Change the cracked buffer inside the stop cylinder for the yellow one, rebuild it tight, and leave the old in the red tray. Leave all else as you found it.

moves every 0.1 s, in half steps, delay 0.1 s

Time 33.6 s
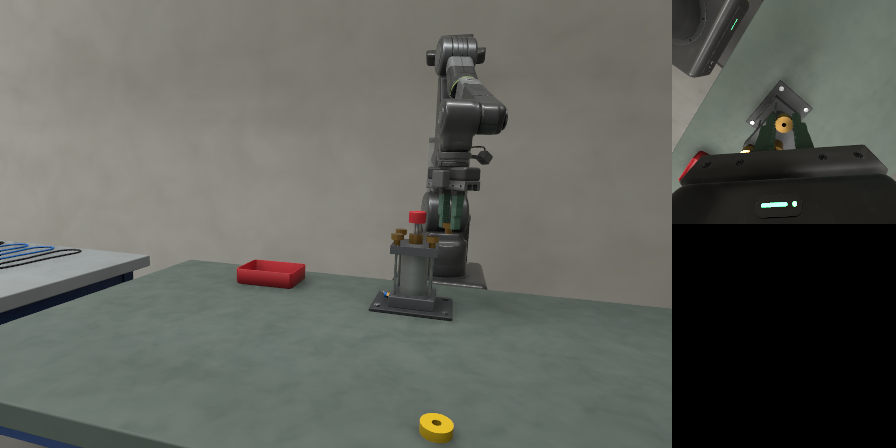C509 R571534470500600500532500405023e585422543

R578572480500610498500
R572578481500612498500
R556586484500612500500
R541592489498612500500
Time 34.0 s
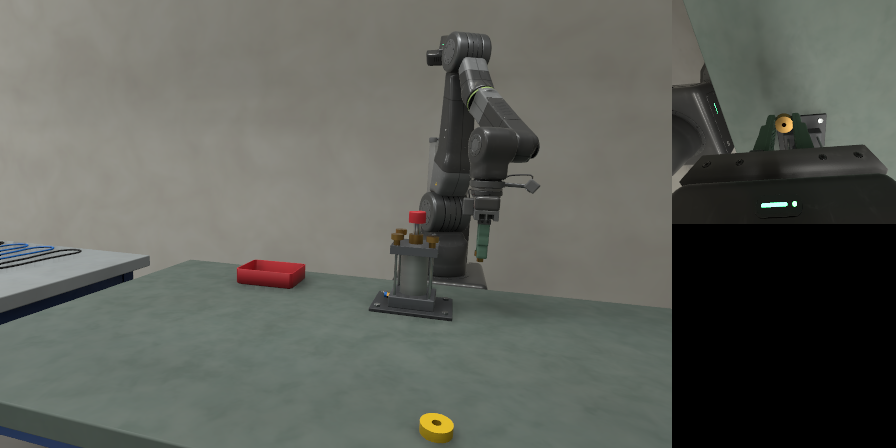C509 R589552465499600501444500417023e591425527

R523588494498600498500
R510578498498584498500
R500560502500562498500
R498538502500540500500
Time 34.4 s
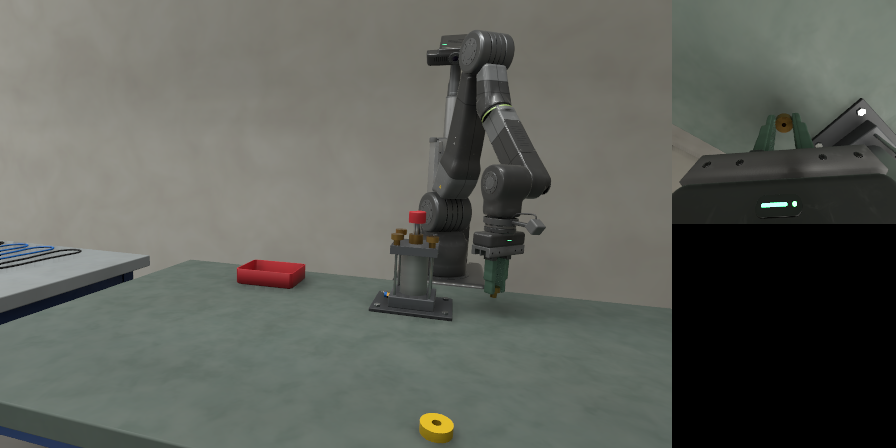C509 R592568464500600500408500461023e596430510

R498518502500520500500
R500506502500506500513
hold
R498500502500498500500
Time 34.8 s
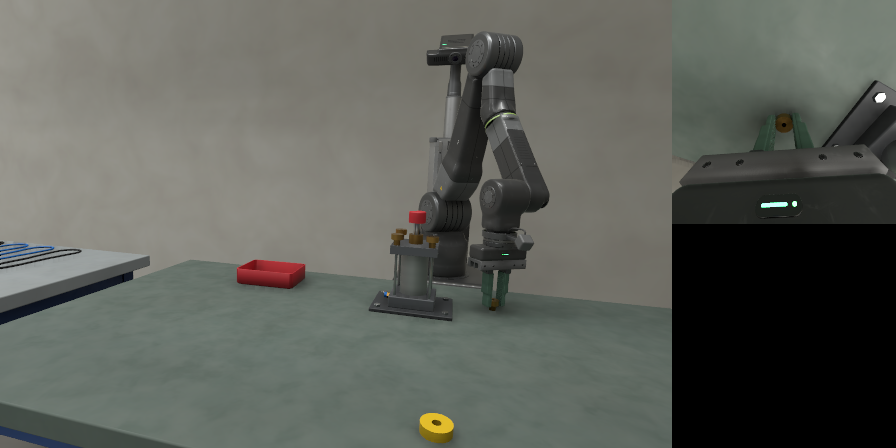C509 R592572464500600500403500474023e597431508

hold
hold
R500498500
hold
hold
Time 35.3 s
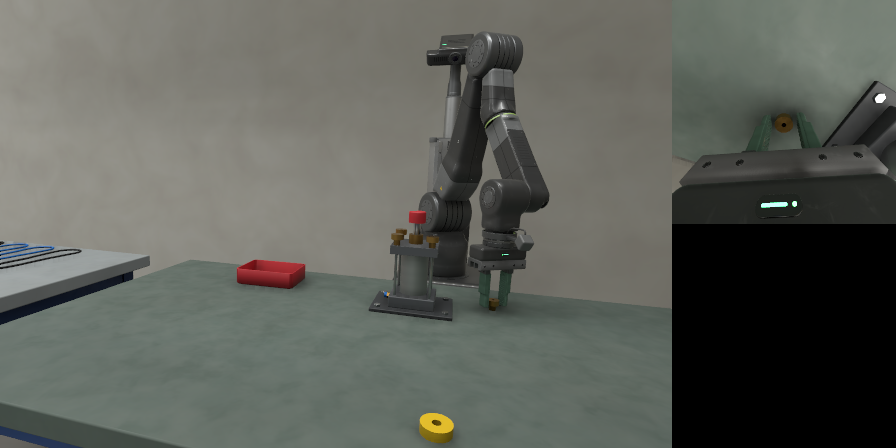C509 R592572464500600500404500473036e597431508

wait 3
R498498502
hold
hold
R498500502
hold
R500498502
R500486502500512500500
R498472502500528500500
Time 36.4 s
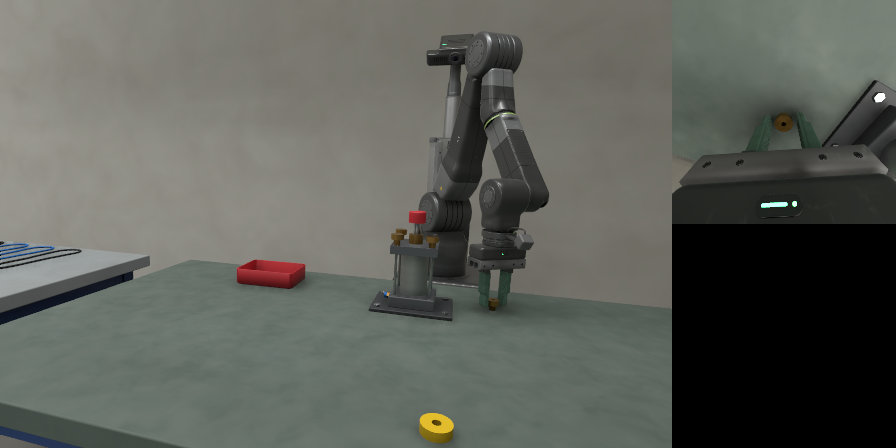C509 R592571465500600500403500476036e596431509

R494446501500554500500
R487420498500580500495
R470406493498600500500
R452404490500612500500
